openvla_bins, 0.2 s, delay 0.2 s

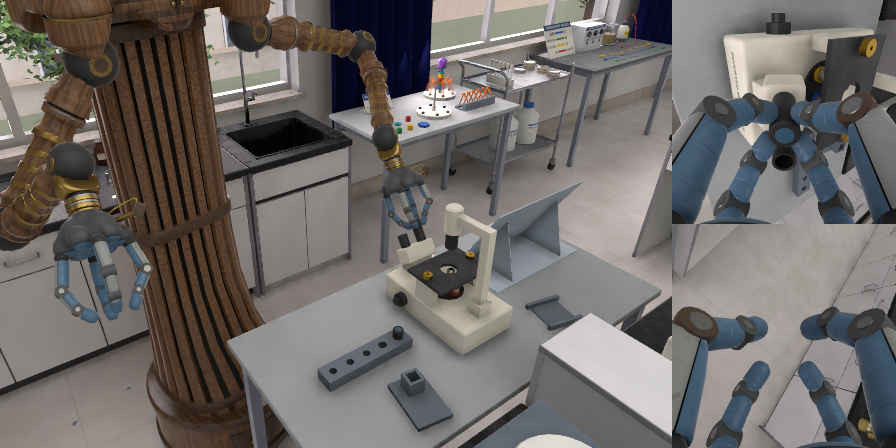R -397 148 929, 35 92 -16, -82 22 -53, 50, tips 0 -35 179, 35 0 179, 0 35 179, -35 0 179. L 250 -6 1646, 34 94 2, 90 -32 -29, 25, tips 0 23 178, 22 0 179, 0 -22 178, -23 0 179. Base. Camera 1073, -2 -85 -52

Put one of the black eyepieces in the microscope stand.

128 128 128 128 128 128 65 128 128 128 128 128 128 128 128 128 128 128 128 128 128 128 128 128 127 35 128 134 131 136 128 132 128 121 131 120 128 132 128 128 128
